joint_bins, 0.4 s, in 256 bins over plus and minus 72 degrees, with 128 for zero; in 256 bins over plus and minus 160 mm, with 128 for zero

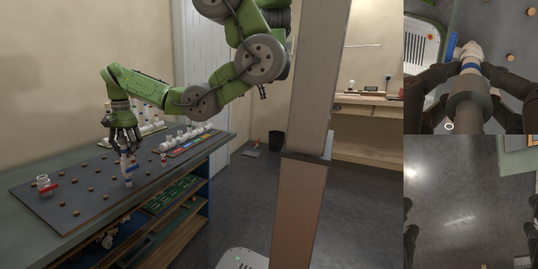R joints 62 -24 93 49 107 162 54, 262 -542 248, 0 -1 -100, 99 -16 0, 126, tips 18 -74 147, 18 74 147, -18 74 147, -18 -74 147. L joints 8 -33 77 64 54 -141 -119, 423 247 140, -3 0 -100, 97 26 -2, 16, tips 19 16 146, 18 -16 146, -18 -7 142, -18 6 143. Torso joints 783. Base. Camera -162 664 417, 52 -80 -31, -84 -54 -2

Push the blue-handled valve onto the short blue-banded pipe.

128 128 128 128 128 128 128 255 128 128 128 128 128 128 128 128 128 128 128 128 128 129 126 128 127 129 127 2 128 128 128 128 128 128 128 128 128 128 128 128 128 128 128 128
